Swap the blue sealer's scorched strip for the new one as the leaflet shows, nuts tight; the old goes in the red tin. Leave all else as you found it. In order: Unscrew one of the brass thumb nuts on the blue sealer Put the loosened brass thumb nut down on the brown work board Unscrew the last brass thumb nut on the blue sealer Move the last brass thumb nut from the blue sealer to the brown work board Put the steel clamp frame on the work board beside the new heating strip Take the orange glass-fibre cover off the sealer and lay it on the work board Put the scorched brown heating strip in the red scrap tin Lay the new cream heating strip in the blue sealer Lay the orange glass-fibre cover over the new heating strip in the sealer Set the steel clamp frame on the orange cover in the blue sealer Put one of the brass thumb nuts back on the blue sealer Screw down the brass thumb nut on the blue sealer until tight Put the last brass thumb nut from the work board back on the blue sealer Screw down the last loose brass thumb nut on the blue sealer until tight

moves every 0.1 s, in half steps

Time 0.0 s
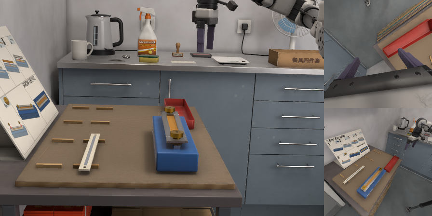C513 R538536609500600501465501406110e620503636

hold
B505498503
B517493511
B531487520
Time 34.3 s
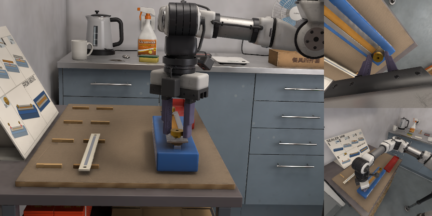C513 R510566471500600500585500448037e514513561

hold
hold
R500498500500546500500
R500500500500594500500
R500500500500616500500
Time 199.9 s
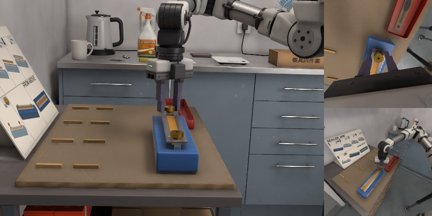C513 R507567527500600500579500562037e536497611

R500500500500384500500
R500500500499384502500e496530505
R500500500499384502500
R500500500500384500500
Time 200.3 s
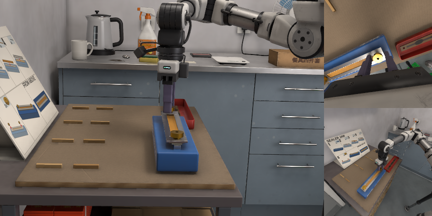C513 R507567527500600500507500600037e535503612

R500500500500384500500
R500500500500384500500
R500500500500384500500
R500500500500384500500e497524503
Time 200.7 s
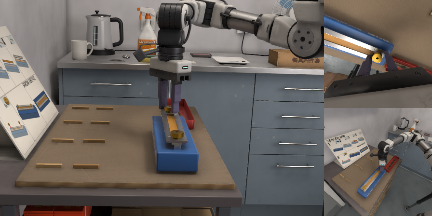C513 R507567527500600500430500572037e535506612

R500500500498384499500
R500500500498384499500
R500500500499384502500
R500500500499384502500
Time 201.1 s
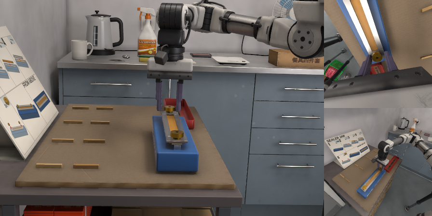C513 R507567527500600500400500496037e534511612

R500500500500384500500
R500502500500384500500e496524499
R500502500500384500500
R500500500500384500500
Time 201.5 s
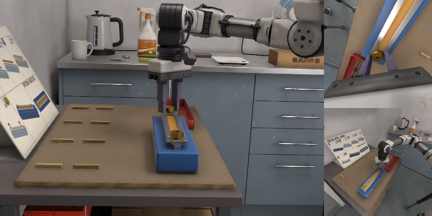C513 R507567527500600500436500423037e534515612

R500500500500384500500
R500500500500384500500
R500500500500384500500
R500500500500384500500e499516502
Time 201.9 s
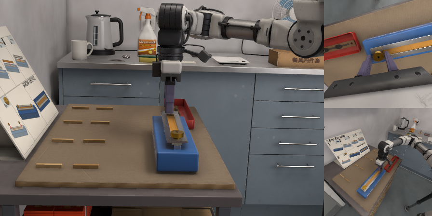C513 R507567527500600500504500400037e533516612

R501500498498384499500
R500500500500390500500
R500500500500430500500
R500500500500472500500
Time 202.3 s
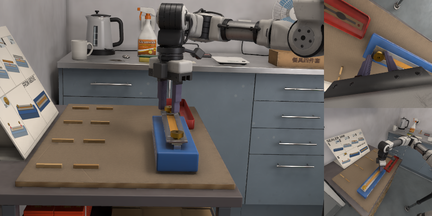C513 R507567526500600500569500428037e533519612

hold
R500500500500500500484
hold
hold
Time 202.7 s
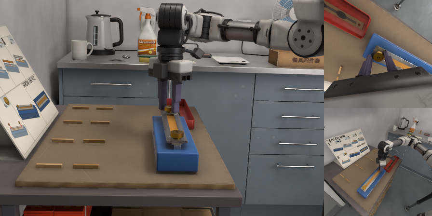C513 R507567526500600500570500428034e533519612

hold
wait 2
R499502502500502500494
hold
hold
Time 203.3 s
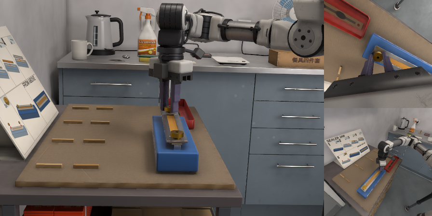C513 R508567526500600500569500428025e533519611

R499502504500546500500
R497502503500592500500
R499500504502616501500
R499500502502618501500e501496503
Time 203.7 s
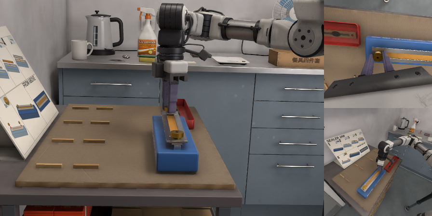C513 R508567526500600500525500403025e533517612

R499500502502618501500
R499500502503618499500
R499500502501618498500
R497500501500616500500
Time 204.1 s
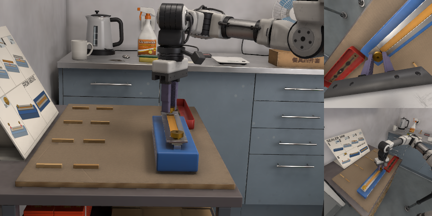C513 R508567527500600500444500417025e534516612

R498500499502616501500
R498500499503616499500
R498500499500616500500
R498500499500616500500
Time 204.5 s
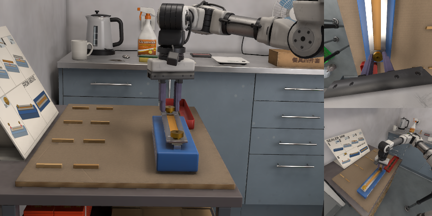C513 R508567527500600500401500486025e534512612

R496500499500618500500
R496500499500618500500e501488498
R496500499500616500500
R496500499500616500500
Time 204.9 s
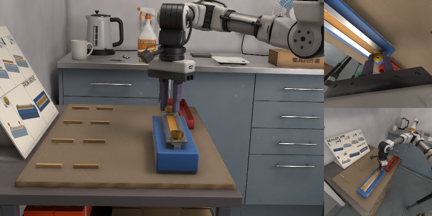C513 R508567527500600500423500564025e535509612

R494500500500616500500
R494500500500616500500
R494500500500618500500
R494500500502618501500
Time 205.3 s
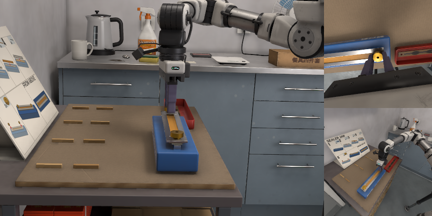C513 R508567526500600500496500600025e535504612

R494500500502616501500e501480496
R493500502502616501500
R493500502502618501500
R495500503502618501500
